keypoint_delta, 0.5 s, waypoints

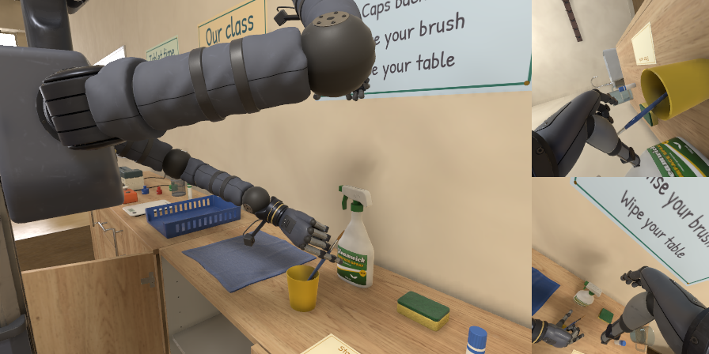R 158 -31 741, 0 100 0, 79 0 61, 96, tips 15 -12 123, 21 106 124, 4 106 125, -13 107 122, -28 104 102. L 147 335 714, 88 47 12, -13 0 99, 72, tips 15 12 123, 15 -105 124, 6 -44 74, -10 -39 65, -21 -39 59. Camera 1283, 0 21 98, 100 2 0

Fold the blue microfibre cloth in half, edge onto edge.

R500500500 L477475496502501483497501519t500488502i500517502m500500499r500500500l500499500
